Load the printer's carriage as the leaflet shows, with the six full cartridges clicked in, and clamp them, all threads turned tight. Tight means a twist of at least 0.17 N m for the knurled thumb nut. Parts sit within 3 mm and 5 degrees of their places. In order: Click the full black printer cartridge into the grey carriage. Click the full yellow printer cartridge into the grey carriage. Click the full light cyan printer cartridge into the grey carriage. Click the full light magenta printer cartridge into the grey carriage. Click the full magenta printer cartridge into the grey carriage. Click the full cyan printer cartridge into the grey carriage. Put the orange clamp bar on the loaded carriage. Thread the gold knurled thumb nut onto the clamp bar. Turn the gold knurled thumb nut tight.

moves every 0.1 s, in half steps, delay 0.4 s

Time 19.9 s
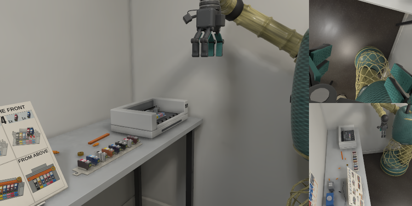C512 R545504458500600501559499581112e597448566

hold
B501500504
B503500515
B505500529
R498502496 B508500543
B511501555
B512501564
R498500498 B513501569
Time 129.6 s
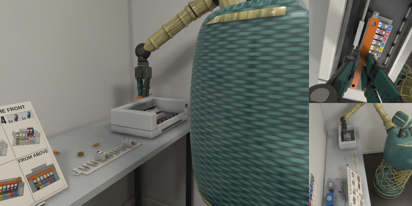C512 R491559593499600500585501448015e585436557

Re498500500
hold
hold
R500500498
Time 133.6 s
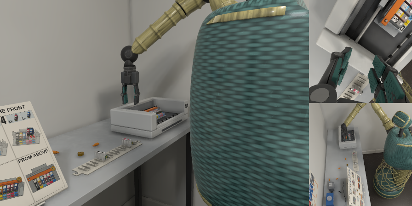C512 R468559557500600500598500481053e565430548

R440510410498472502500e437506478
R442512407498472500500e432510476
R440514408500474500500e432512474
R440516409500474502503e430514472
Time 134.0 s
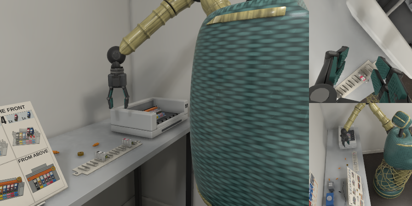C512 R455560537500600500600500502060e551430543

R442518409498474502500e430516470
R442522409498476500500e428520468
R442528411500478500500e426524467
R445534415500478502500e428528466
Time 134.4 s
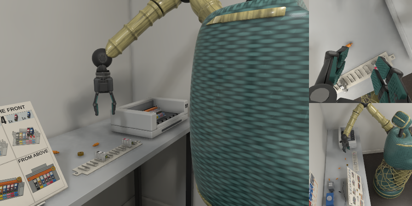C512 R442563518500600501597500522062e535432537

R451544425498480502500e430532468
R462552440498484502500
R478552467500490502500
R493544490
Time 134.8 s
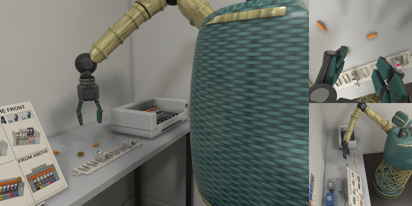C512 R430569498501600500592499539063e519437529

R500522500
hold
R500500500
hold
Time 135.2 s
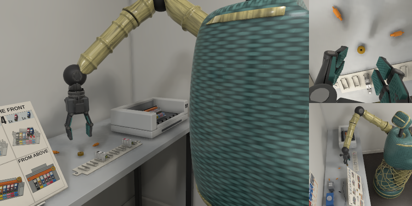C512 R425580490500600500588500547063e508443525

hold
hold
R500498502
hold
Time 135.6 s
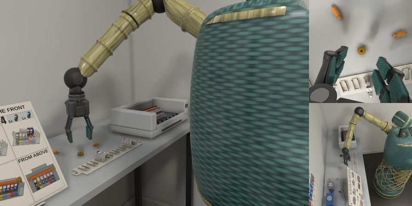C512 R425581490500600500588500547063e508444525

hold
hold
R498516502500500498490
R498532504500500498476e484518501
R496544506e480524499
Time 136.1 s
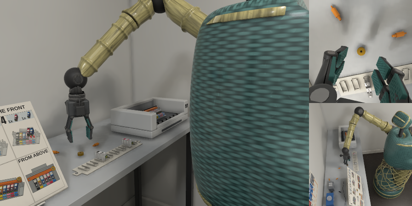C512 R425581490499600500589500547063e508444526

R496546504e480526499
R498542502e482524499
R498536502500500500495e484518499
R500532502e486516499
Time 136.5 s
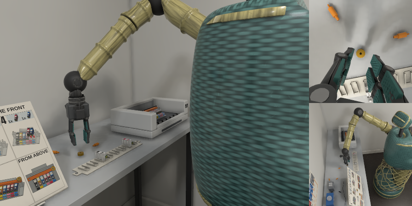C512 R424587491500600500589500547039e505447526

R500528502e488514499
R500516500e494508498
Re498502498
hold
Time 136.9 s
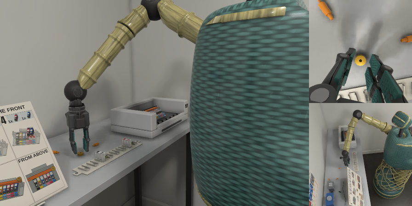C512 R424595492501600500589499547033e502452526

hold
hold
hold
R500500498500500500466
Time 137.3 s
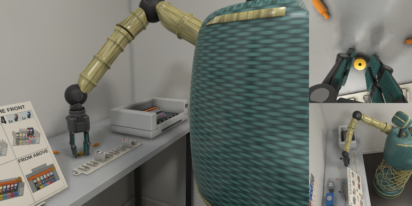C512 R424597492501600500589499547034e501453525

hold
hold
hold
hold
hold
